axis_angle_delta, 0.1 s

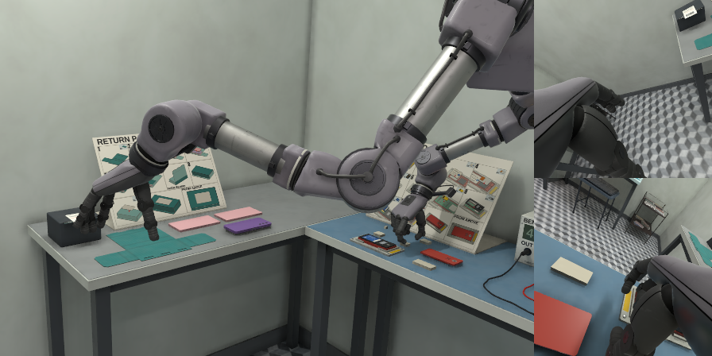R 177 -383 32, -9 5 -100, 61 80 -1, 30, tips 15 16 109, 24 78 110, 5 44 74, -11 40 66, -27 38 59. L 592 425 266, 0 0 -100, -100 0 0, 96, tips 15 12 123, 26 -105 124, 5 -106 125, -16 -106 122, -40 -102 103. Base. Camera 45 1195 607, 34 -91 -25, -93 -36 4

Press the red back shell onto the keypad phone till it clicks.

right position: -5.1 0.9 -0.1; rotation: -0.24 -0.78 0.58 0.9; gripper: 3.0; thumb: 0.0 0.0 0.0; index: 0.0 -0.1 0.0; middle: 0.0 0.0 0.0; ring: 0.0 0.0 0.0; little: 0.0 0.0 0.0
left position: 0.0 0.0 0.0; rotation: 0.89 -0.40 0.20 0.1; thumb: 0.0 0.0 0.0
base: 0.0 0.0 0.0
